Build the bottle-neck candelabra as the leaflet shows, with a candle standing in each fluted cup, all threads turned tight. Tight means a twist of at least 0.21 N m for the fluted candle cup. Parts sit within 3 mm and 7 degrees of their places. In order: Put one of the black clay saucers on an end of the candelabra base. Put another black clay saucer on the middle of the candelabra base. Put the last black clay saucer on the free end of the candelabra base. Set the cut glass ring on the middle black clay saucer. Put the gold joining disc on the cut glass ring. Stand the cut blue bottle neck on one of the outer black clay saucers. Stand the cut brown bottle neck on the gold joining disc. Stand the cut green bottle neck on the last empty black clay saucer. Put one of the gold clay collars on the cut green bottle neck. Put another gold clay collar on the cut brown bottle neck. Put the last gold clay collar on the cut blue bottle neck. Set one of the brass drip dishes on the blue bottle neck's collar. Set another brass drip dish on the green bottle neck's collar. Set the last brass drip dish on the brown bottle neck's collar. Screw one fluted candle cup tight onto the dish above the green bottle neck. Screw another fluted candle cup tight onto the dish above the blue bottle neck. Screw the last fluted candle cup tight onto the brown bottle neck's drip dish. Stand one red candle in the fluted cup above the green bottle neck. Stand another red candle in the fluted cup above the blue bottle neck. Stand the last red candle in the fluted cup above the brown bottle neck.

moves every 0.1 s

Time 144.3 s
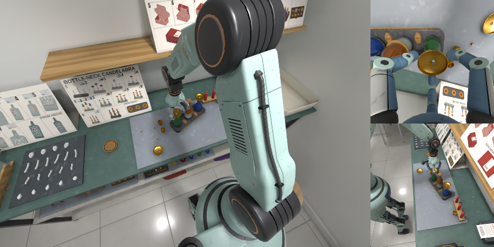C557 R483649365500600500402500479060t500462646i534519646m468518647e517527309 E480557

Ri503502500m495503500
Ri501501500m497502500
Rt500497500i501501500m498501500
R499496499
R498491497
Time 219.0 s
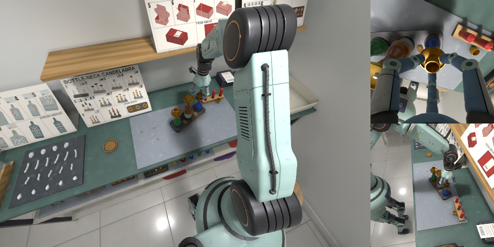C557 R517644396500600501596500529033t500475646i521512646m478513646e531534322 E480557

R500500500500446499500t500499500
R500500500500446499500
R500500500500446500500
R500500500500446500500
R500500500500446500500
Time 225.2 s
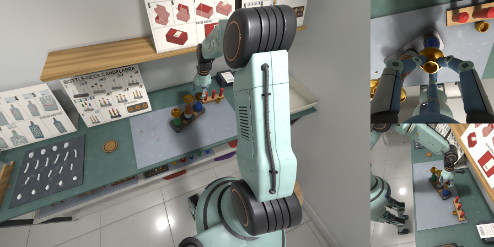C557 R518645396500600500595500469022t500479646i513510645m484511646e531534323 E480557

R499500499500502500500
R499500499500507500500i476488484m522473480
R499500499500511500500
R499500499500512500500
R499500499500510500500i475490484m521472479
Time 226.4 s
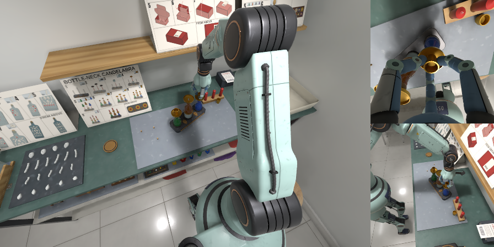C557 R518645396500600500591500458022t500480645i515509645m481505645e532534323 E480557

Rt500501500i499500500m500499500
Rt500498500i502501500m498501500
Rt500497500i502502500m497501500
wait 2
Ri502501500m499501500
Ri503501500m499503500
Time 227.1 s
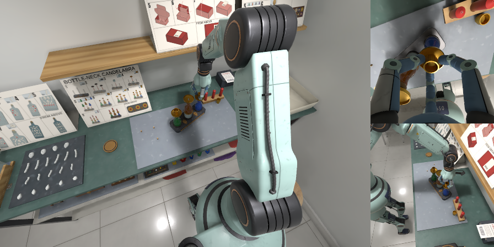C557 R518645396500600500590501457030t500476646i518512646m478507646e532534323 E480557

R500497500500498500500t500497501i505502501m498505501
R501491500500495500500i505502501m498505501
R502483501500484501500t500497501m499504501
R504477502499467501500t500498500
R508476503498455501500
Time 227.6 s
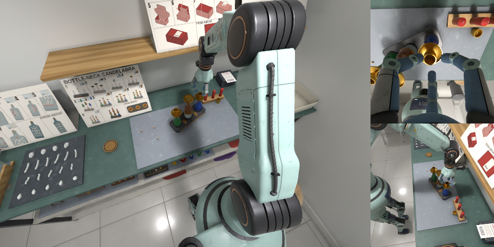C557 R519636396499600499600501492039t500472647i523514646m476513647e533532321 E480557

R513478504498450501500
R517484506498450501500
R521490508497449500500
R523497508497449499500
R524502508498449499500
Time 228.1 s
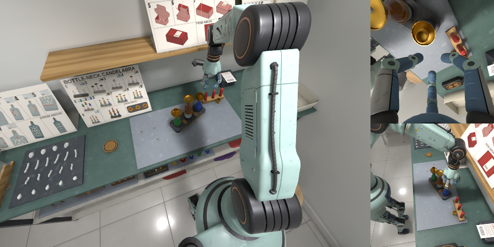C557 R530630400502600494564503577039t500472647i524514646m476513647e537533322 E480557

R523507508498449499500
R522510508498450498500
R521512507499450498500
R521514507499449498500
R520515508500450498500
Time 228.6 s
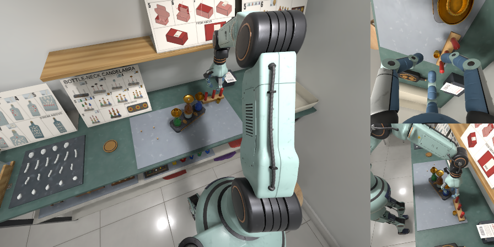C557 R542637404510599496475506597039t500472647i524514646m476513647e540537326 E480557

R519516508500449497500
R518516509501449497500
R516516511501450498500
R515516511502450498500
R514518511502449498500
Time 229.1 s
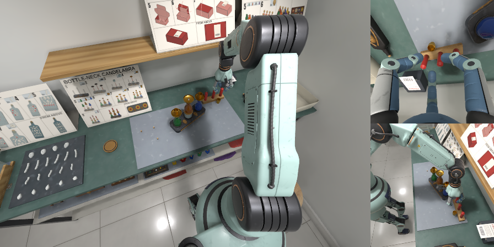C557 R551646410511599509406507535039t500472647i524514646m476513647e543539328 E480557

R511519511503450498500
R509522509503450498500
R506523507503450499500
R505525506503449500500
R504530504503455500500
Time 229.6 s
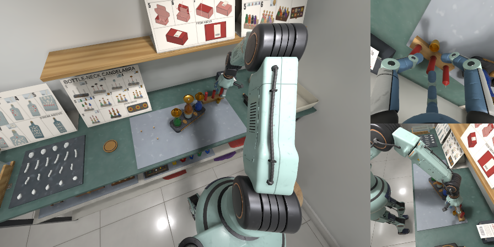C557 R555659415498598519417509445039t500472647i524514646m476513647e548544332 E480557

R503534503503466500500
R501531502502478500500
R501523501501489500500
R501513500
R500505500
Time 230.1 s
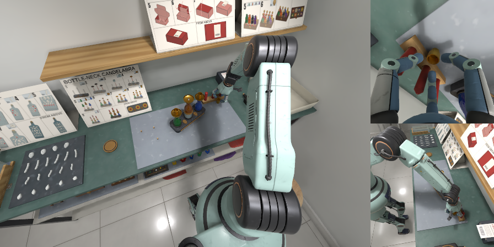C557 R555672415493598519435510424039t500472647i524514646m476513647e552552337 E480557

hold
hold
hold
R499506501
R499512502t500505500i496498500m505497500
R499515502
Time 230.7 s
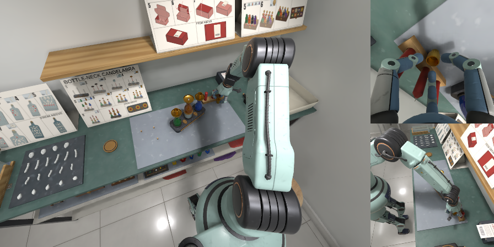C557 R555674416493598520435510424038t500473647i523514647m477513647e551554338 E480557

R500514501500499500500t500505500i496498500m505497500
R500509500t500505500i496497500m505497500
Rt500505500i496497500m505497500
Rt500505500i496497500m501500499
Rt500502499i497498499m505498498
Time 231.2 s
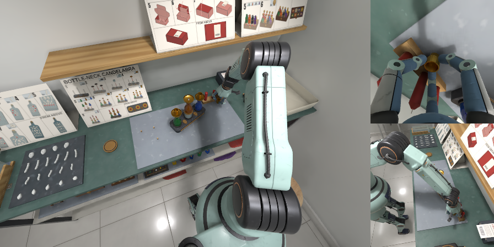C557 R554678416492598519436510424026t500480647i519511647m482510648e552557340 E480557

Rt500507496i491495495m512494494
Rt500509495i488493493m515492493
hold
Rm513493494
hold
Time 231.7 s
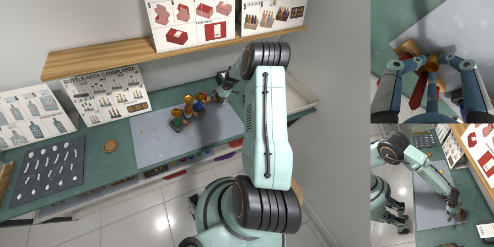C557 R555678416492598519436510424024t500481646i518510646m483510647e552557340 E480557

hold
R499493500
R498485498
R492475493
R486465488t500509496i487494494m513492493
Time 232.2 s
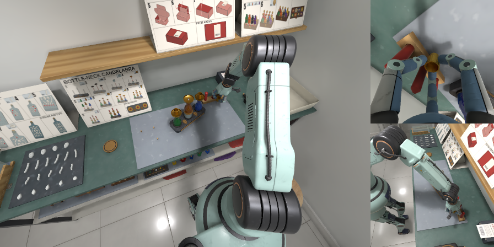C557 R552670414493598520436510424024t500481646i518510646m483510647e550552337 E480557

R480459483t500510496i486493493m515491492
R476457480499498500500t500512495i484492492m516490491
R475457480499494500500m517490491
R474458482500491500500
R472458482499490500500i484491492
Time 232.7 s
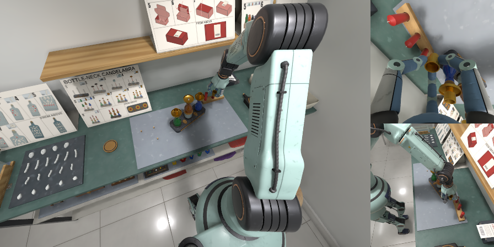C557 R539647404491598520443511418023t500481646i518510646m483509647e544533323 E480557

R470460481499489500500
R467463480499488500500
R464468478499488500500
R461473477499488501500
R458479476500488501500
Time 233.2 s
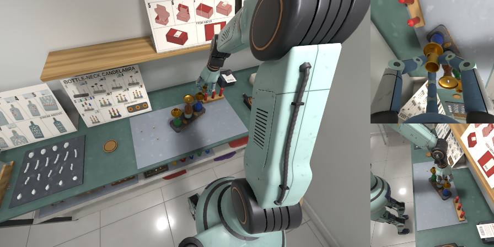C557 R520629392487598517462511408023t500481646i518510646m483509647e538521309 E480557

R456486475500489500500
R457492475499489500500
R464498479499491501500
R474503485499495501500
R486506492500498500500
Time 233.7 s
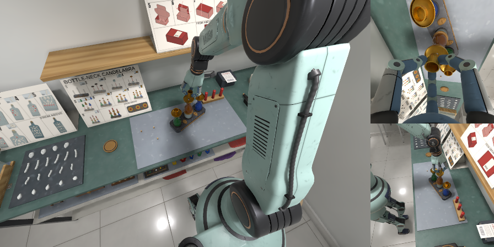C557 R501627381485598514477510403023t500481646i518510646m483509647e532517301 E480557

R494508497500499500500
R499506499
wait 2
R500499500
hold
R499501500
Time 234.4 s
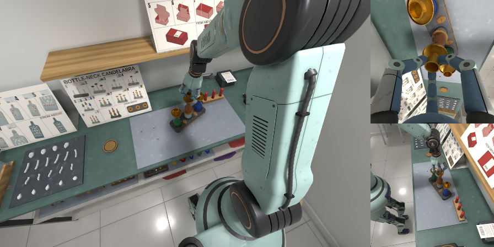C557 R500629380485598514477510403023t500481646i518510646m483509647e531518302 E480557

R499502500
R499503500
R499503500
R500503500
R500503499
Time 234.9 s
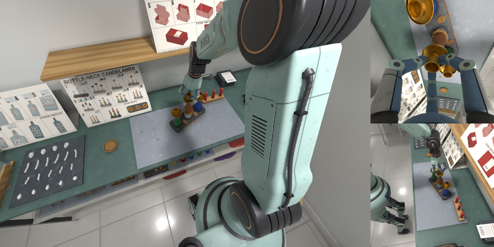C557 R500630380485598514477511403023t500481646i518510646m483509647e531518302 E480557

R500500500
hold
hold
R500500500
hold
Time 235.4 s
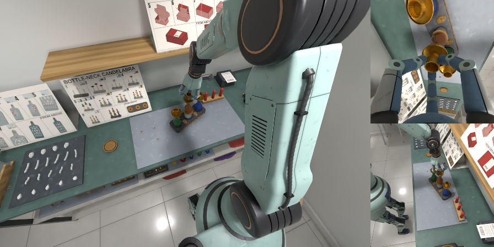C557 R500630380485598514477510403023t500481646i518510646m483509647e531518302 E480557

hold
R500498500
R500497500
R500497500
hold
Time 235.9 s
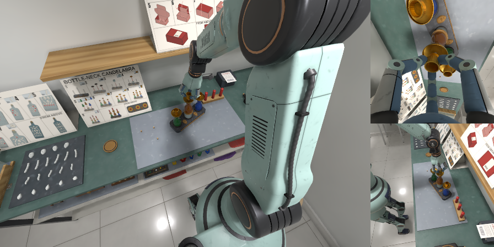C557 R500629380485598514477510403023t500481646i518510646m483509647e531518302 E480557

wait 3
R500501499
R500503499
R500503499
R500503500
R501503500
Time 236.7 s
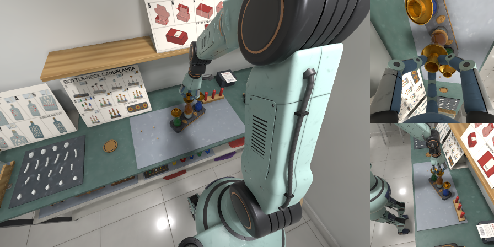C557 R500630380485598514477511403023t500481646i518510646m483509647e531518302 E480557

R500500500
hold
hold
hold
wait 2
R500498500
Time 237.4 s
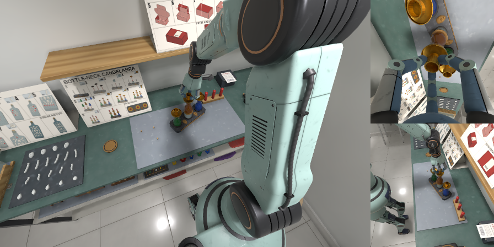C557 R500630380485598514477510403023t500481646i518510646m483509647e531518302 E480557

R501496500
hold
R500499500
hold
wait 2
R501501500
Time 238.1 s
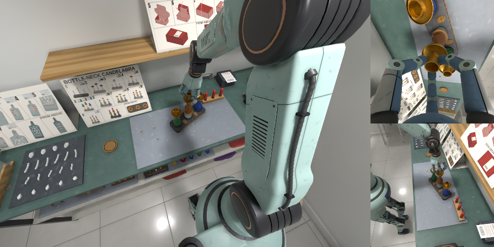C557 R500629380485598514477510403023t500481646i518510646m483509647e531518301 E480557

R501502500i483492491m517491491
R501502500
R500503500
R500503500
R500503500
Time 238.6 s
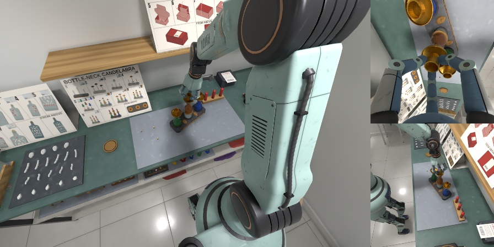C557 R500631380485598514477510403023t500480646i517510646m483509647e531518302 E480557

R500500500
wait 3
Rt500513494i485492492m518492491
hold
hold
R500499499500514500500
R500499499500537500500
